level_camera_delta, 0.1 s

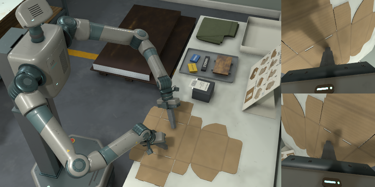R 76 1470 1053, 47 84 26, -88 45 16, 0. L 131 1470 1197, 19 84 -50, 77 -44 -46, 0. Base. Camera 2290, -3 71 71, 100 4 0

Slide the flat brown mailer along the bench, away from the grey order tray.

R437509479500500501500 L436508479501500501500 B500500500
